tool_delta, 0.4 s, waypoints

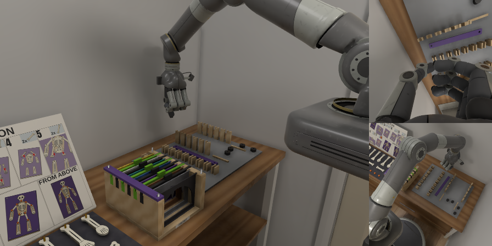R -40 384 1165, 0 100 -1, 49 -1 -87, 0, tips 0 0 176, 30 14 132, 0 15 132, -30 14 132. Base. Camera 559, 1 35 94, 100 -4 0

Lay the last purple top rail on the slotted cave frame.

R514483559501500509500t500500500i500500500m500501501r500500500 B500500500
